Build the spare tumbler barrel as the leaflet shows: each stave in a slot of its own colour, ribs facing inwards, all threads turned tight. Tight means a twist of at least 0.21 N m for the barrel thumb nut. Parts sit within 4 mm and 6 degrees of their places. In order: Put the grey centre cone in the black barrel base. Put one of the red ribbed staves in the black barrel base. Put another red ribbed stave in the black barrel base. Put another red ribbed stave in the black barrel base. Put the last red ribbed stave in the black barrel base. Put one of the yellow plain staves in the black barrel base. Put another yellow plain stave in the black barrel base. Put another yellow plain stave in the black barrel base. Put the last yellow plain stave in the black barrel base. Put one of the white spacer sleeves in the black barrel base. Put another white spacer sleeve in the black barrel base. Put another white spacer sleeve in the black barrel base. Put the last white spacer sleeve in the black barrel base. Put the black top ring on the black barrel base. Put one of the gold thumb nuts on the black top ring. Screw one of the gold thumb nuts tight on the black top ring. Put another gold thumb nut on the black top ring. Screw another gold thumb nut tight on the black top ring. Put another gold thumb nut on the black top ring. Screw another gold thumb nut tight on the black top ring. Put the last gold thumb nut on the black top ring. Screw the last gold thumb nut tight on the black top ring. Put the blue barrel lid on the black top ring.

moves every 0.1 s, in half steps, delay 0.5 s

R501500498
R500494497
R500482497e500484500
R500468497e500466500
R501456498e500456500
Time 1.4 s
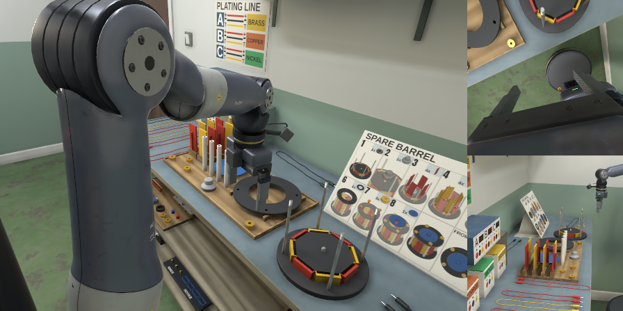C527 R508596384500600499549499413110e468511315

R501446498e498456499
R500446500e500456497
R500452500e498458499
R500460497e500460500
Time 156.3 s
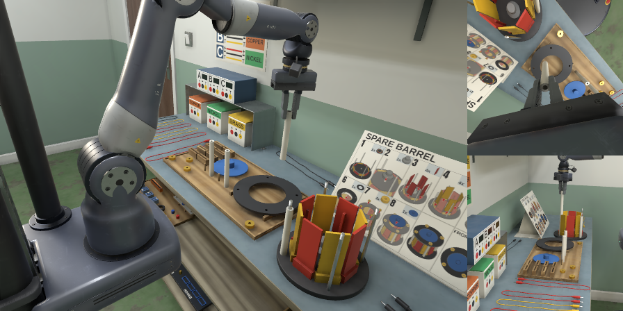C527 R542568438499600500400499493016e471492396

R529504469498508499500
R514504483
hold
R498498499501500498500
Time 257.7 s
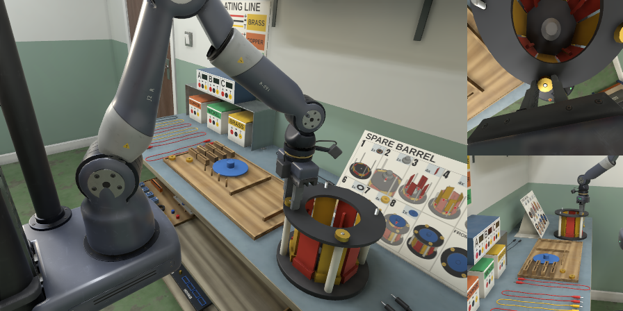C527 R537607392499600500521500402027e475492382

R497500500500610500500
R497500500500610500500
R499500502500612500500
R499500502500610500500
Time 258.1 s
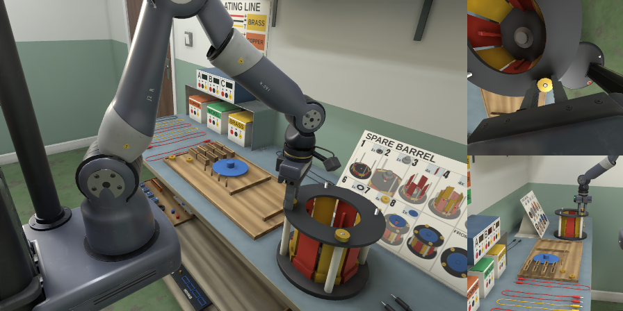C527 R537608392500600500442499419027e475492382

R499500502500612500500
R499500502500610500500
R499500502500606500500
R499500502500584500500
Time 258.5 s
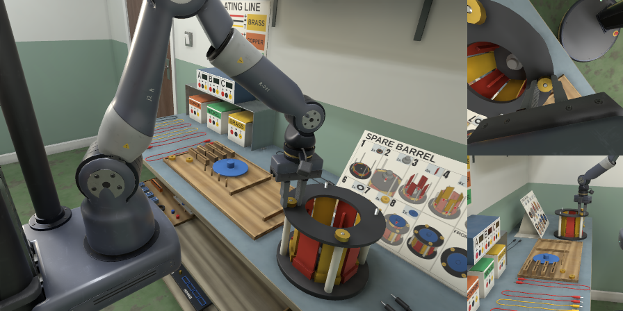C527 R537608392500600500401499488027e475492382

R500500500500556500510
R500500500500528500509
hold
hold
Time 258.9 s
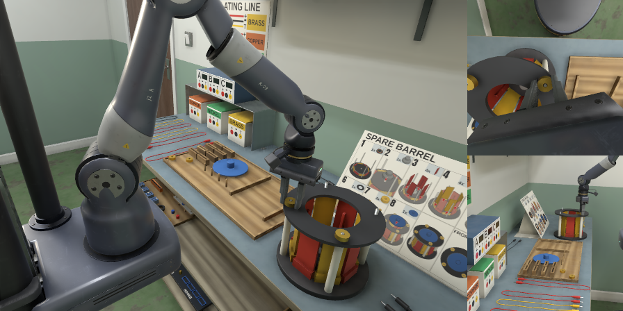C527 R536608392499600499424500565027e475492382

R500498500500492500500
R500498500500452500500
R500500500500408500500
R498500499500388500500
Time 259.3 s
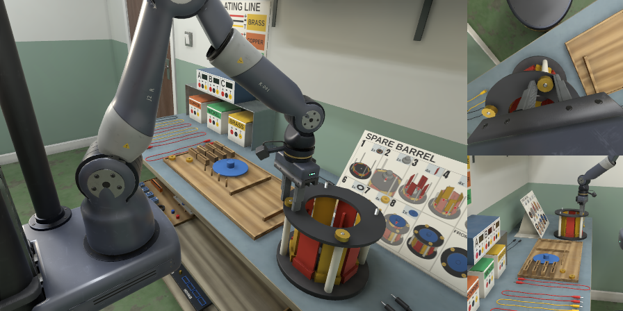C527 R536608392499600499460500592036e475492382

R498500499500386500500
R498498499500384500500
R500498500500384500500
R500500500500384500500
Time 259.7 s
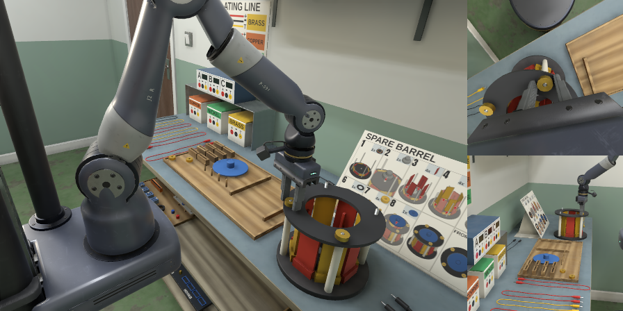C527 R537608392499600499448500585036e475492382

R500500500500384500500
R498500499500384500500
R498498499500384500500
R498498499500386500500
